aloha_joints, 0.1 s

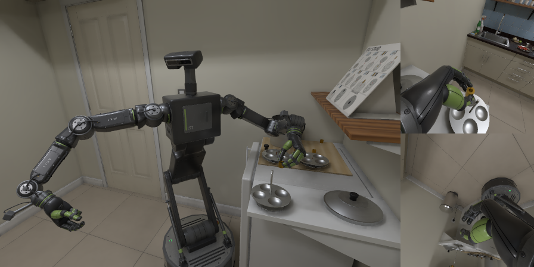R joints 43 92 -95 53 -2 79 -122, 300 -591 913, 64 77 -3, -12 6 -99, 17, tips 15 31 124, 24 62 125, 6 63 126, -10 40 66, -22 39 59. L joints 32 53 -18 109 82 -61 42, 498 195 1047, -4 -73 -68, -100 6 0, 14, tips 15 -32 124, 24 -62 125, 6 -61 125, -11 -43 56, -22 -42 51. Torso joints 450. Base. Camera 1035 -405 1450, -86 38 -34, 42 91 -4
[0.550, 0.925, -0.320, 1.899, 1.425, -1.068, 0.729, 0.15, 0.015, -0.032, 0.124, 0.024, -0.062, 0.125, 0.006, -0.061, 0.125, -0.011, -0.043, 0.056, -0.022, -0.042, 0.051, 0.744, 1.601, -1.667, 0.926, -0.029, 1.376, -2.123, 0.17, 0.015, 0.031, 0.124, 0.024, 0.062, 0.125, 0.006, 0.063, 0.126, -0.010, 0.040, 0.066, -0.022, 0.039, 0.059, 0.450, 0.000, 0.000, 0.000]

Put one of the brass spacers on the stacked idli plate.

[0.529, 0.921, -0.330, 1.970, 1.366, -1.046, 0.791, 0.00, 0.018, -0.049, 0.118, 0.022, -0.052, 0.122, 0.006, -0.053, 0.121, -0.011, -0.044, 0.055, -0.021, -0.041, 0.052, 0.744, 1.600, -1.667, 0.923, -0.027, 1.377, -2.123, 0.18, 0.015, 0.031, 0.124, 0.024, 0.063, 0.125, 0.006, 0.063, 0.126, -0.010, 0.040, 0.066, -0.021, 0.039, 0.059, 0.450, 0.000, 0.000, 0.000]
